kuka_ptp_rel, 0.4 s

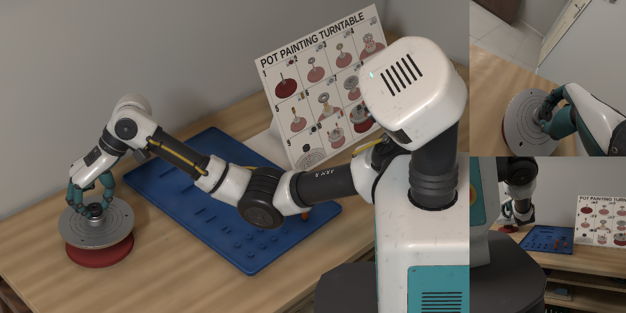R joints 52 20 77 38 -91 -31, 642 -324 848, 0 0 -100, 85 52 0, 24, tips 14 27 124, 24 66 125, 7 67 125, -10 40 63, -21 40 57. Torso joints 245. Base. Camera 228 850 1930, 8 -78 -62, -99 -10 0

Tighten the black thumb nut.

PTP_REL {A1 -4.22, A2 -7.36, A3 6.19, A4 -26.24, A5 2.77, A6 29.12}
GRIP(8.5)
SET_thumb({thumb_x -0.1, thumb_y 1.4, thumb_z 0.4})
SET_index({index_x -0.1, index_y -2.4, index_z -0.2})
SET_middle({middle_x -0.7, middle_y -1.6, middle_z -0.9})
SET_ring({ring_x 0.1, ring_y -0.1, ring_z -2.6})
SET_little({little_x -0.5, little_y 0.1, little_z -1.5})
